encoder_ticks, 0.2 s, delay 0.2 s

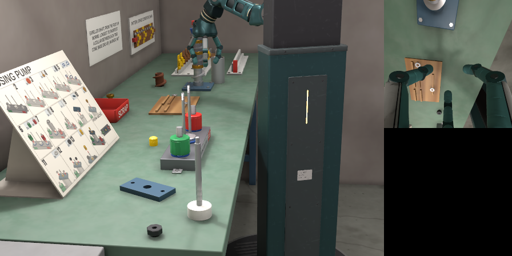R joints -30 -4 111 14 -69 161, 359 191 141, -1 1 -100, -66 -75 0, 70, tips 0 -43 153, 37 22 152, -38 22 152. Torso joints 837. Base. Camera -1560 570 477, 94 -16 -29, -17 -98 -3
1709,2002,3311,2205,1259,3879,70,0,-43,153,37,22,152,-38,22,152,837,0,0,2048

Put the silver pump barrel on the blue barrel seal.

1904,2058,3320,2269,1147,3798,70,0,-44,153,37,22,152,-38,21,152,837,0,0,2048
